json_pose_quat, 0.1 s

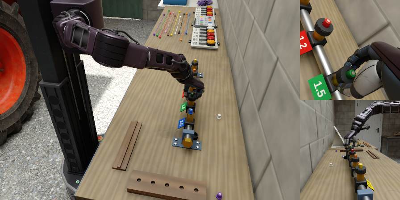R 545 -137 950, -1 -1 -100, 85 52 -1, 28, tips 12 20 104, 20 60 105, 6 60 106, -8 34 53, -18 33 48. Base. Camera 512 -911 1495, -15 79 -60, 98 19 0
{"arm": {"position": [0.545, -0.137, 0.950], "rotation": [0.001, -0.487, -0.873, 0.005], "gripper": 0.028, "thumb": [0.012, 0.020, 0.104], "index": [0.020, 0.060, 0.105], "middle": [0.006, 0.060, 0.106], "ring": [-0.008, 0.034, 0.053], "little": [-0.018, 0.033, 0.048]}, "base": [0.000, 0.000, 0.000]}

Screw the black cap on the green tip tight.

{"arm": {"position": [0.544, -0.137, 0.950], "rotation": [0.002, -0.642, -0.767, 0.003], "gripper": 0.012, "thumb": [0.014, 0.032, 0.101], "index": [0.019, 0.052, 0.104], "middle": [0.005, 0.050, 0.103], "ring": [-0.008, 0.034, 0.051], "little": [-0.017, 0.033, 0.046]}}
